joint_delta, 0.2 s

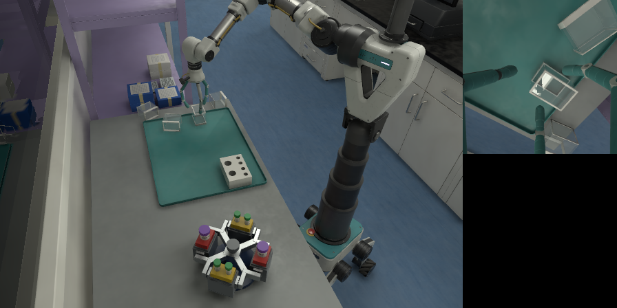R joints 36 106 -68 108 94 -56 113, 290 -670 116, 0 0 -100, -35 -94 0, 76, tips 0 -45 199, 38 22 200, -38 22 199. Torso joints 445. Base. Camera 1093 471 1054, -50 -56 -66, -75 66 1

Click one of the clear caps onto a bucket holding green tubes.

R494514476475524525491501t500500500i500500500m500500500 B500500500
